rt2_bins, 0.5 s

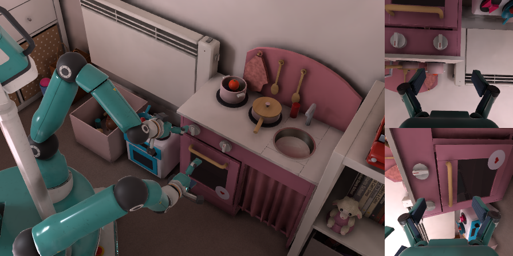R 599 105 383, 68 68 -26, -18 -18 -97, 96. L 533 225 537, 61 62 -50, -71 70 0, 96. Camera 373 -817 1625, 15 67 -73, 98 -18 3

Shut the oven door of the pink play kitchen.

0 124 125 129 128 128 128 0 128 128 128 128 128 128 0
